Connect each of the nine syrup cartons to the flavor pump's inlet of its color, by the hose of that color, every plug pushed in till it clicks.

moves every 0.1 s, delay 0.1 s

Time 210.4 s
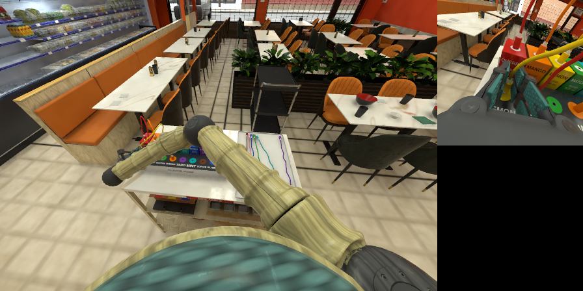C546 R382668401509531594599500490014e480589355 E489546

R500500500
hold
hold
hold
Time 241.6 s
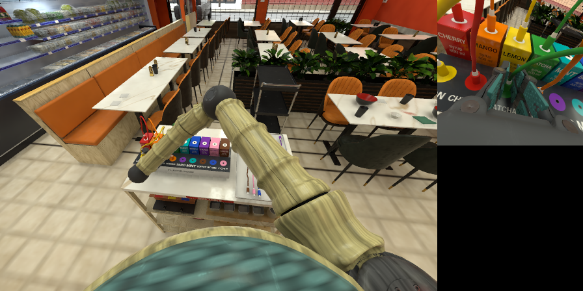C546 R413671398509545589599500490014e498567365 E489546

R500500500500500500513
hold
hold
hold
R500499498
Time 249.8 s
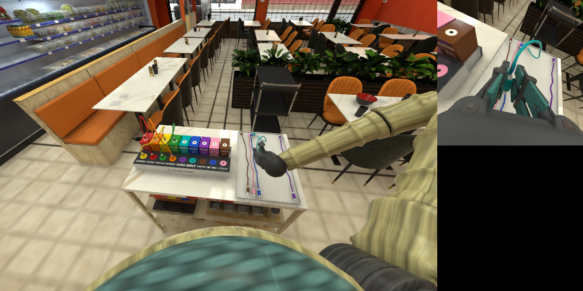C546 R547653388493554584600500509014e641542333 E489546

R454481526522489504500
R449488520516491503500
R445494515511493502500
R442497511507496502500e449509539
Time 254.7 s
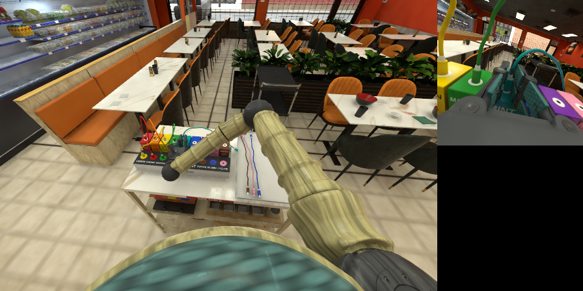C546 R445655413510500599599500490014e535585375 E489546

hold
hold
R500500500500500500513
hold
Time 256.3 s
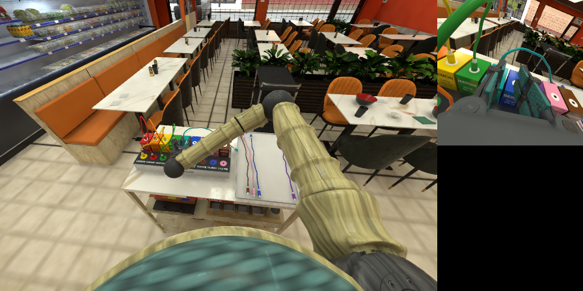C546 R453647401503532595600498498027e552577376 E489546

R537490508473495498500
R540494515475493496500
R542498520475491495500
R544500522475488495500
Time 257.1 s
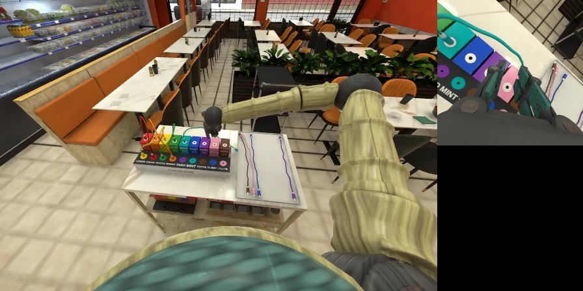C546 R488644415488588547594495534027e604557363 E489546

R531503520486477495500e506465489
R529505519489476494500e504485494
R529507521491474493500e505502498
R529510521492472492500e504513501
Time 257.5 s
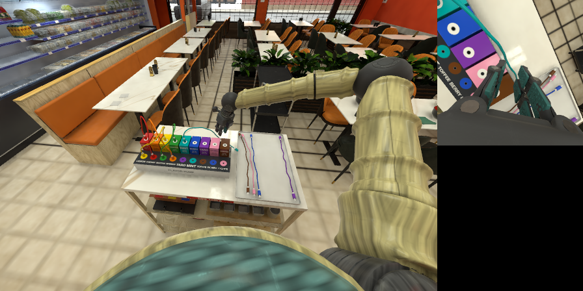C546 R502646425483596524575497566027e610545358 E489546

R529511521493470491500
R530512522494468491500
R531514522494467491500
R532521519492466491500
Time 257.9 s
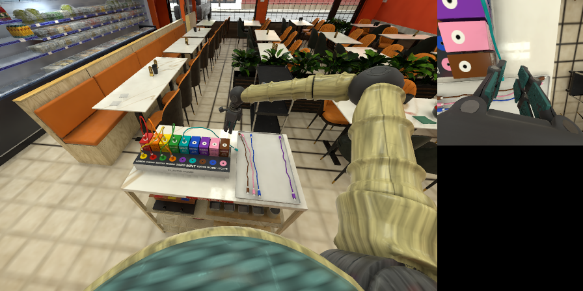C546 R515651434488599507539499592027e610551359 E489546

R531530515490467492500
R525535508488473494500
R518534502489481495500
R511526498492488497500
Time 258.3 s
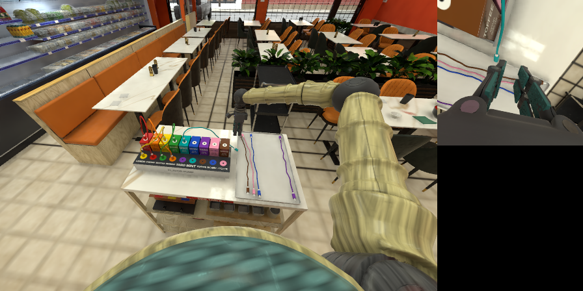C546 R527664439498599487497513599027e604560363 E489546

R507517497494494498500
R503508498
R500503499499499499500
hold
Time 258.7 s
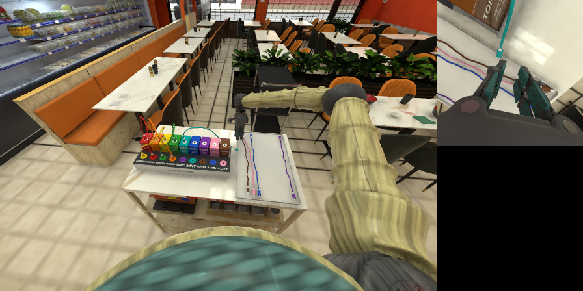C546 R530671439502598480489520597027e600566366 E489546

hold
R500502498498501504495
R500505495495502510500
R500510491491503518500
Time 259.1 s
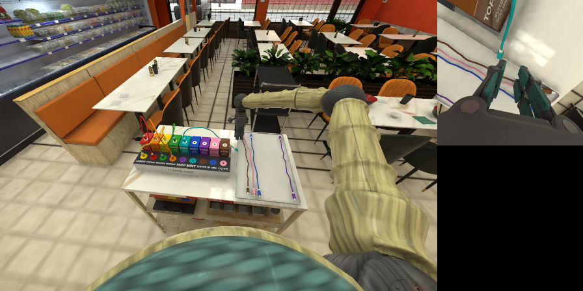C546 R530672438498597477488522597024e601567366 E489546

R499514489488504525500
R499517487485504530500
R499516487485505531500
R497516487487504527500
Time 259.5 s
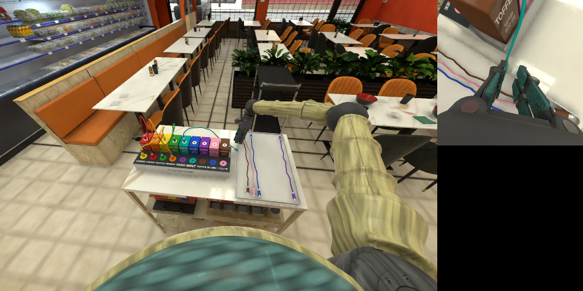C546 R529677433463584461483535592022e609580362 E489546

R494516487490503521500
R490515487494502513500
R489513490497501505500
R491508492
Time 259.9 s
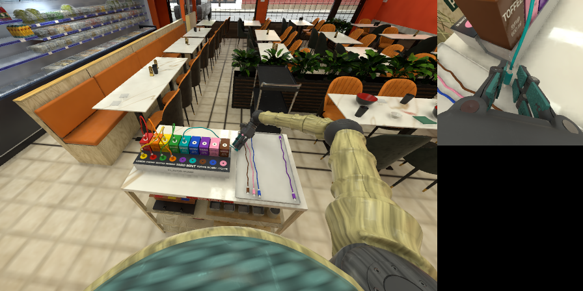C546 R527684428441567454477541588022e613595358 E489546

R494505495
hold
R499500499500500501478
R500499500
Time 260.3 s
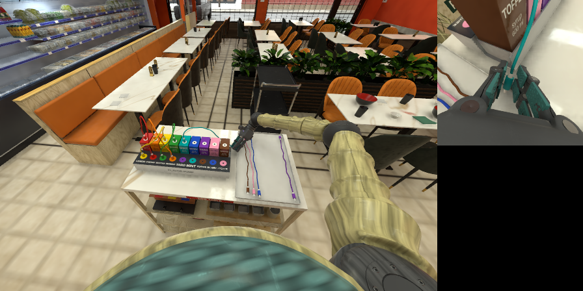C546 R525686426441566453477541588022e612597358 E489546

hold
hold
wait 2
R501494501
R503486503501501499500
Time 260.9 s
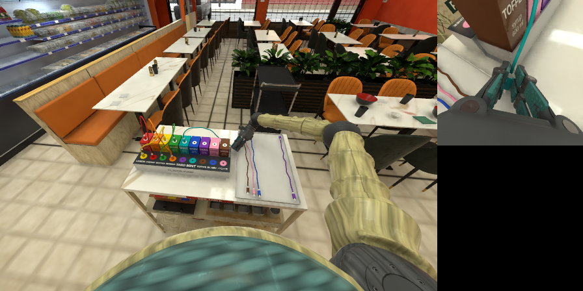C546 R525686426441566453476541588014e612598358 E489546

R505473505505502499500
R505463506509503500500
R502453507514505500500
R498447507519507499500
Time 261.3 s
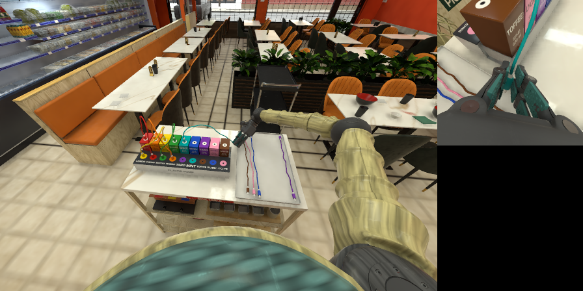C546 R527676429440569460479535591014e618591356 E489546

R490449506520508498500
R480455504519509497500
R467467501514509496500
R457475499508508495500
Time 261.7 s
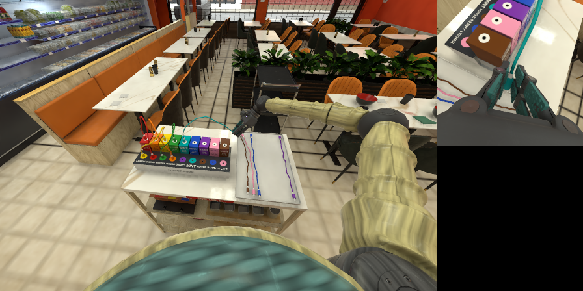C546 R523655432439578487491509599014e630577349 E489546

R450484496503508493500
R445488495501508493500
R445490492501508493500
R447491489501510495500
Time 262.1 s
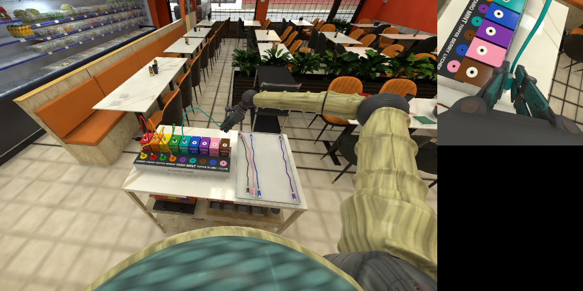C546 R503647430446584501503501600014e621566354 E489546

R455493483502513498500
R464496477503516501500
R475498476504516504500e490470500
R486500478504515506500e494471497
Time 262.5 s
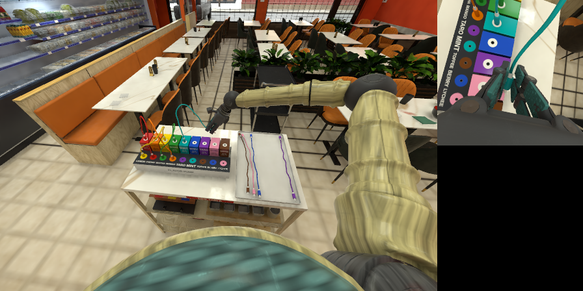C546 R483645423451586513522498598014e610554360 E489546

R490501478503515506500e498478496
R490501478503515505500e503497498
R490501477503515506500e509518499
R491501478504516506500e515532499
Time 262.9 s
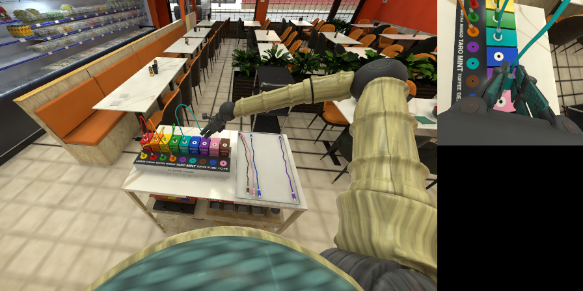C546 R477645414448581529543496590014e609547359 E489546

R492502479504517507500e513538500
R491501479505518507500e507538502
R488504476507521508500
R486505474509524510500
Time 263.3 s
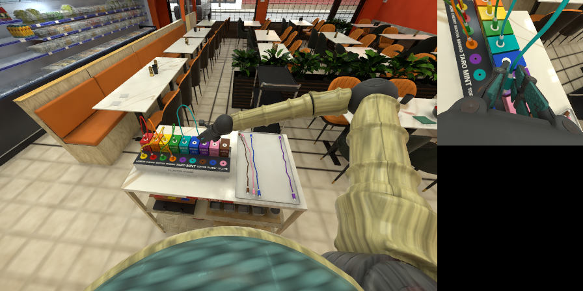C546 R473645404450574546564496577014e613561359 E489546

R485508476512525511500
R484513480517525512500
R483519484522524512500
R482522488526522511500
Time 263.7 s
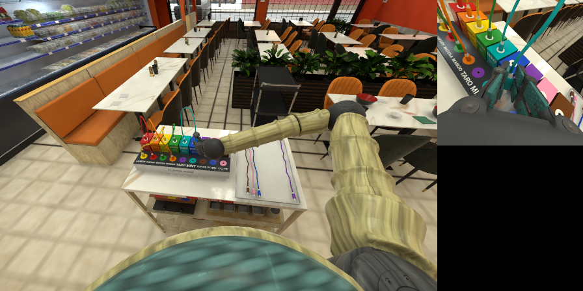C546 R468649394461557573587497549014e605583364 E489546

R482525491528520509500
R483526492527518508500
R486524494523515506500
R490520498517511504500
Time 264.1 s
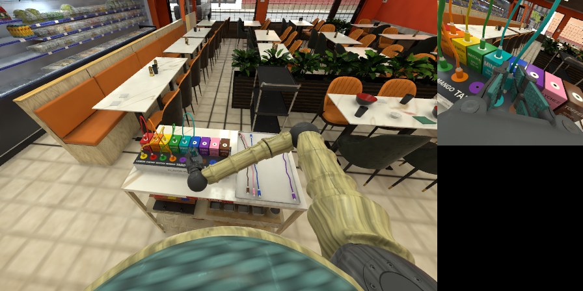C546 R461658390480519596598499521014e581609368 E489546

R494516501511507502500
R498510502
R499506502
hold
